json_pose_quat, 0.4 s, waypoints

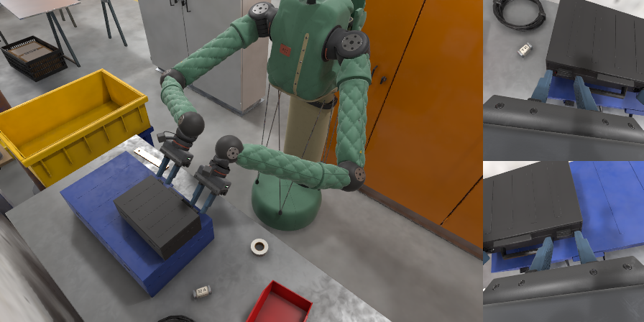R 974 41 201, 71 -2 -71, -2 -100 1, 39. L 979 220 202, 70 -2 -71, -2 -100 0, 39. Camera 1325 708 1021, -52 -46 -72, -66 75 0
{"right": {"position": [0.974, 0.041, 0.201], "rotation": [0.007, 0.924, -0.010, 0.382], "gripper": 0.039}, "left": {"position": [0.979, 0.220, 0.202], "rotation": [0.005, 0.924, -0.011, 0.381], "gripper": 0.039}}

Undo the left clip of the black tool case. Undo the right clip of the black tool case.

{"right": {"position": [0.983, 0.041, 0.192], "rotation": [0.006, 0.924, -0.010, 0.383]}, "left": {"position": [0.988, 0.220, 0.192], "rotation": [0.004, 0.924, -0.011, 0.383]}}
